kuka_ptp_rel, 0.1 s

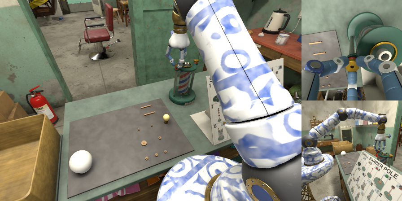R joints 11 51 -37 64 28 74 100, 568 -283 231, -1 0 -100, -81 -58 1, 18, tips 0 -14 145, 12 9 146, -18 12 146. Torso joints 592. Base. Camera 103 212 589, 61 -44 -66, -59 -80 -1

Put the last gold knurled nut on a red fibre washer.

PTP_REL {A1 -1.01, A2 0.45, A3 -2.28, A4 0.40, A5 1.66, A6 0.14, A7 11.06}
GRIP(2.5)
